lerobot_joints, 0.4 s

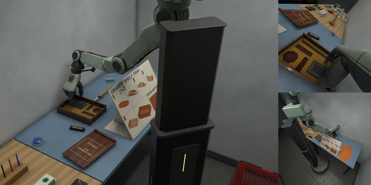R joints -34 35 50 27 -89 -99, 511 388 61, 11 -12 -99, -65 74 -16, 42, tips 19 14 149, 19 97 150, 8 54 75, -14 52 68. Torso joints 829. Base. Camera -1051 508 1093, 80 -26 -54, -30 -95 2
{"j1.pos": -34.0, "j2.pos": 35.5, "j3.pos": 49.5, "j4.pos": 27.3, "j5.pos": -88.9, "j6.pos": -99.1, "grip.pos": 37, "thumb_x.pos": 18.9, "thumb_y.pos": 14.1, "thumb_z.pos": 148.5, "index_x.pos": 19.0, "index_y.pos": 97.1, "index_z.pos": 150.2, "middle_x.pos": 8.0, "middle_y.pos": 53.6, "middle_z.pos": 75.4, "ring_x.pos": -14.2, "ring_y.pos": 52.1, "ring_z.pos": 67.6, "t1.pos": 829.5, "forward.pos": 0.0, "left.pos": 0.0, "turn_left.pos": 0.0}

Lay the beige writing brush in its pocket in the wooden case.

{"j1.pos": -34.1, "j2.pos": 34.9, "j3.pos": 53.6, "j4.pos": 27.3, "j5.pos": -92.1, "j6.pos": -97.4, "grip.pos": 33, "thumb_x.pos": 18.9, "thumb_y.pos": 16.7, "thumb_z.pos": 148.5, "index_x.pos": 19.0, "index_y.pos": 94.3, "index_z.pos": 149.8, "middle_x.pos": 8.0, "middle_y.pos": 53.4, "middle_z.pos": 86.3, "ring_x.pos": -13.6, "ring_y.pos": 48.7, "ring_z.pos": 77.3, "t1.pos": 829.5, "forward.pos": 0.4, "left.pos": 0.0, "turn_left.pos": 0.0}
